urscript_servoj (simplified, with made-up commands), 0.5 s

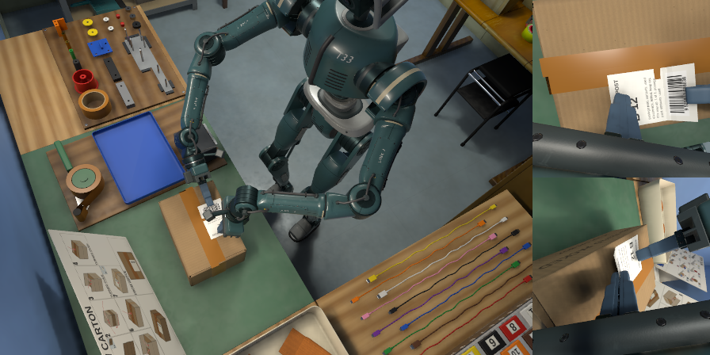R joints 69 15 -96 58 -38 32 11, 574 75 124, 16 85 -51, 9 50 86, 0. L joints 70 34 -81 76 70 -66 12, 591 169 120, 27 -16 -95, -51 -86 0, 0. Torso joints 470. Base. Camera 851 542 1268, -36 -33 -87, -80 59 11
right: servoj([1.2075, 0.2624, -1.6718, 1.0115, -0.6613, 0.5589, 0.1948])
right: rq_move(255)
left: servoj([1.2138, 0.5921, -1.4066, 1.3313, 1.2282, -1.1582, 0.2124])
left: rq_move(255)
set_torso([0.470])
set_base([0.000, 0.000, 0.0000])

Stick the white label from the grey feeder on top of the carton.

right: servoj([1.2136, 0.2683, -1.6735, 1.0210, -0.6618, 0.5577, 0.2012])
right: rq_move(227)
left: servoj([1.2067, 0.5853, -1.4104, 1.3184, 1.2270, -1.1527, 0.2088])
set_base([0.000, 0.000, -0.0002])
